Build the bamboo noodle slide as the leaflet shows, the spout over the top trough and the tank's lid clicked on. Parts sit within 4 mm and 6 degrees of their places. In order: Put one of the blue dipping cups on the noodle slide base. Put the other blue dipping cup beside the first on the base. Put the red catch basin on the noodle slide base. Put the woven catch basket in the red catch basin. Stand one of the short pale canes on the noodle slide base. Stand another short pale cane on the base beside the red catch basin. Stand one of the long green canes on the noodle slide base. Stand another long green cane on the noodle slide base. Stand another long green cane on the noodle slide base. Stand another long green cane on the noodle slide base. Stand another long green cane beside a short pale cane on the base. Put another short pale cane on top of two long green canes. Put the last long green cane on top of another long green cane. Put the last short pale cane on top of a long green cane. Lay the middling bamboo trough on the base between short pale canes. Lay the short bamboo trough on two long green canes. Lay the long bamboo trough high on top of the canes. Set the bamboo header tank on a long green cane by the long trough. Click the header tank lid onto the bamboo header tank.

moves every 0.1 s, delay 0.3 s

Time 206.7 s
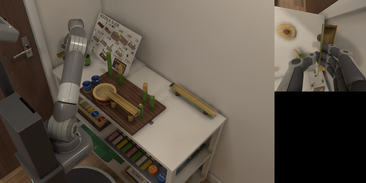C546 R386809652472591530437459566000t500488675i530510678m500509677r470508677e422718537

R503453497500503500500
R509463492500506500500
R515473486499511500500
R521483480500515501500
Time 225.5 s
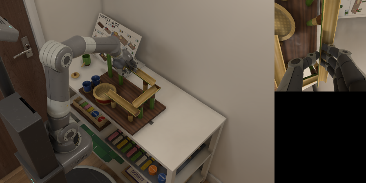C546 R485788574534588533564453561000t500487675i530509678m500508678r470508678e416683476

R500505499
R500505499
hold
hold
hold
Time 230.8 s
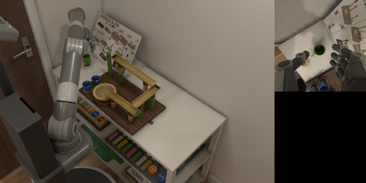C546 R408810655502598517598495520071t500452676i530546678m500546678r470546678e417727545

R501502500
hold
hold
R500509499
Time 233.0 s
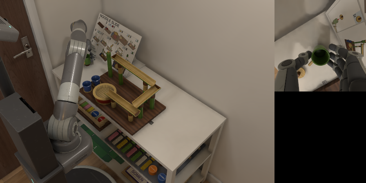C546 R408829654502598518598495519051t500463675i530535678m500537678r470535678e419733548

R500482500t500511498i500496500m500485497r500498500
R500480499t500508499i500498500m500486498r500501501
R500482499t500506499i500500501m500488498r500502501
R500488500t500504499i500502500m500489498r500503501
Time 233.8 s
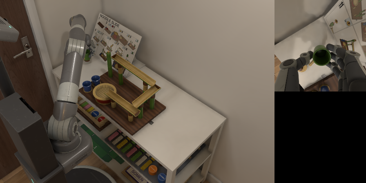C546 R408818654502598518598495519050t500466675i530528677m500539679r470528677e418729546

Ri500501500
R503495498500498500500m500493499r500501500
R508489494500494500500t500504499m500492498
R514481488500490500500t500506499i500499500m500491498r500499500
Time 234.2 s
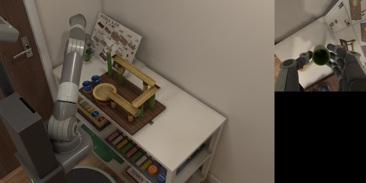C546 R408818654502598518598495519051t500464676i530530678m500538679r470530678e418729546

R519475484500486500500t500507499
R521471482500484500500m500491498
R522469481500483500500
R523468481499482500500m500492499
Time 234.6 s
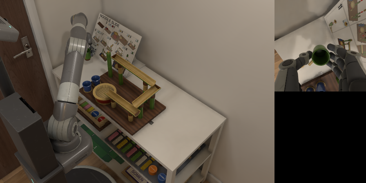C546 R411814652501598518596494527050t500463676i530530678m500537679r470531678e421725543

R524468481499482500500
R523469481499482500500t500505499e518486481
R523468481500482499500m500492498e517488481
R523468481500482499500t500504499i500501500r500501500e514489482
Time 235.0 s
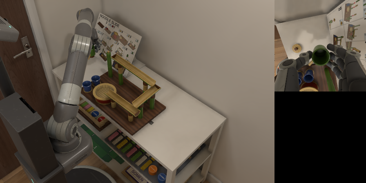C546 R421801643497598518586494551050t500464676i530529678m500537679r470530678e429716534

R523469481499482500500m500493498e511490484
R523469481499482500500e510491485
R523469481499482500500m500491499
R523468481499482500500t500505499i500499500r500499500
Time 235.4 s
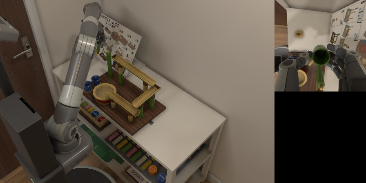C546 R432785634492598517566492575050t500464676i530530678m500537679r470530678e437708523

R523469481500482500500t500506499
R523474481500483499500m500491498
R521479482500484499500m500492498
R518488486499486500500t500505499
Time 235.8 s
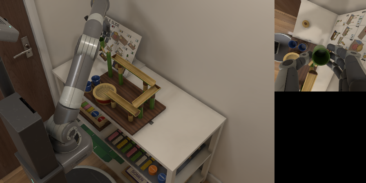C546 R440773626489598514546493589050t500464676i530530678m500537679r470531678e440705518

R514499489499489500500i500501500
R510508492499492500500m500493499
R505512496r500501500
R501511499500499500500
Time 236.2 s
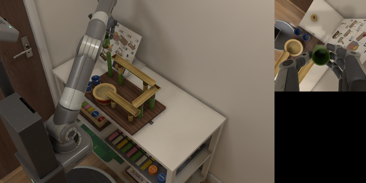C546 R449764618486598512523492597050t500464676i530529678m500537679r470530678e443703513

R500506500m500492498
hold
Rm500491498r500499500
Ri500499500
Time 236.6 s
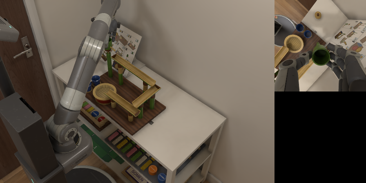C546 R452768616485598510515492599051t500464676i530530678m500538679r470531678e445704512

Rt500506499
hold
R500500500499500499500
R501501501498500499500
R501504501498500499500t500505499m500493499
R501506500
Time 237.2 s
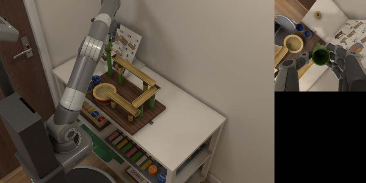C546 R452768616486598510516492598050t500464676i530529678m500537679r470530678e445703512

R500506500
R500506500t500504499i500501500r500501500
R500508500
R500507499m500492499
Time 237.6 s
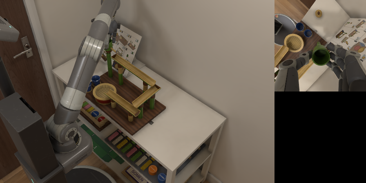C546 R452770616487599508515494599050t500464676i530529678m500538679r470530678e444705514

R500505499t500505499m500491498
R500502500r500499500
Rt500506499i500499500
hold
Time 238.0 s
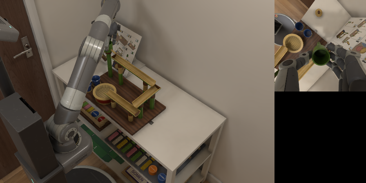C546 R452773616487599508515494599051t500464676i530530678m500537679r470530678e445705513

hold
Rm500492499
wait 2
Rt500505499i500501500m500492499r500501500
hold
Rm500493499
hold
R500501500t500503500m500494499
Rt500501500m500498500
R500500500t500499500i500501500m500501500r500501500
Rt500498500i500502500m500502500r500502500
Rt500496500i500504500m500503500r500504500
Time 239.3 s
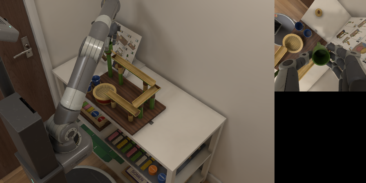C546 R452774616487599508515494599051t500463676i530530678m500538679r470530678e445705513

Rt500495500i500505500m500504500r500505500
Rt500489500i500514500m500510500r500514500
Rt500491500i500513500m500507499
Rm500504499
Rm500500499
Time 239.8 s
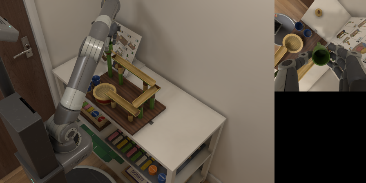C546 R452774616487599508515494599059t500459676i530535678m500542679r470535678e445705513

R500499500
R500493500
R500485500
R500477500
